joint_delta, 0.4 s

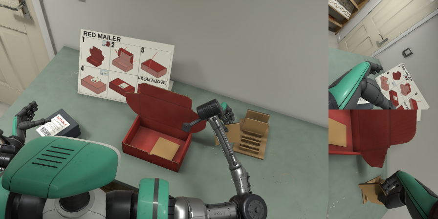R joints 28 65 2 121 45 -103 -8, 447 -446 207, -10 -59 -80, 95 18 -26, 2, tips 16 37 124, 21 55 126, 4 54 125, -13 52 122, -28 51 109. L joints -16 19 18 144 35 -37 91, 468 240 221, 69 -72 -1, -72 -68 14, 96, tips 15 12 123, 21 -106 124, 4 -106 125, -13 -107 122, -28 -104 102. Torso joints 236. Base. Camera -342 -224 1280, 63 0 -78, 4 -100 3

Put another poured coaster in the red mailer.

R625563340562618477466498t501522491i499486494m500496498r501497499 L500500500500500499500500 B500500500
